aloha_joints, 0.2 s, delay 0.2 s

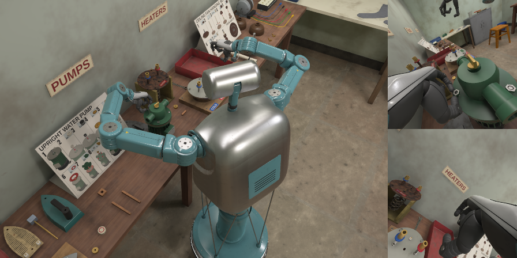R joints 94 72 -55 128 62 -68 46, 540 -268 334, 42 9 -90, 89 19 43, 32, tips 16 14 109, 16 80 109, 6 43 75. L joints 107 47 -97 84 128 -61 -33, 547 170 175, -24 -15 -96, -42 91 -3, 6, tips 18 -31 106, 20 -60 108, 7 -45 62. Torso joints 214. Base. Camera -568 670 1347, 55 -39 -74, -58 -82 0
[1.869, 0.817, -1.691, 1.458, 2.239, -1.072, -0.580, 0.06, 0.018, -0.031, 0.106, 0.020, -0.060, 0.108, 0.007, -0.045, 0.062, 1.636, 1.256, -0.952, 2.232, 1.078, -1.179, 0.804, 0.34, 0.016, 0.014, 0.109, 0.016, 0.080, 0.109, 0.006, 0.043, 0.075, 0.214, 0.000, 0.000, 0.000]

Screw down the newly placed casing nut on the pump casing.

[1.807, 0.756, -1.645, 1.268, 2.353, -1.188, -0.674, 0.05, 0.018, -0.033, 0.107, 0.018, -0.061, 0.108, 0.007, -0.043, 0.072, 1.636, 1.256, -0.953, 2.231, 1.078, -1.179, 0.804, 0.34, 0.015, 0.014, 0.109, 0.015, 0.080, 0.109, 0.007, 0.043, 0.074, 0.214, 0.000, 0.000, 0.000]
